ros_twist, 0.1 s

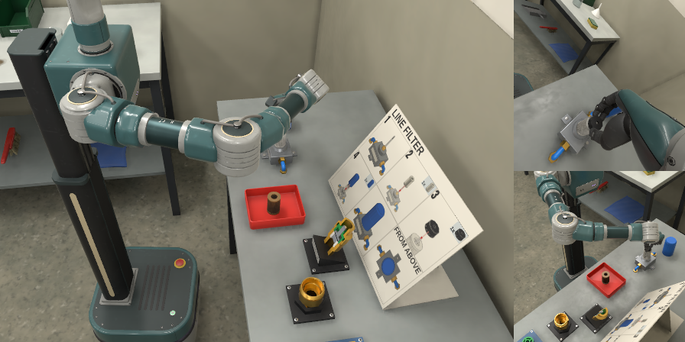R 505 89 118, 0 1 -100, -44 90 1, 21, tips 16 28 124, 25 64 126, 7 63 125, -11 43 56, -22 42 51. Base. Camera 425 -958 968, 1 71 -70, 100 0 1

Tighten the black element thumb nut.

twist: {linear: {x: 0.000, y: 0.000, z: 0.000}, angular: {x: 0.00, y: 0.00, z: 0.00}}
gripper: {position: 0.006}
thumb: {thumb_x: 0.000, thumb_y: 0.000, thumb_z: 0.000}
index: {index_x: 0.000, index_y: 0.000, index_z: 0.000}
middle: {middle_x: 0.000, middle_y: 0.000, middle_z: 0.000}
ring: {ring_x: 0.000, ring_y: 0.000, ring_z: 0.000}
little: {little_x: 0.000, little_y: 0.000, little_z: 0.000}
cmd_vel: {linear: {x: 0.000, y: 0.000}, angular: {z: 0.00}}
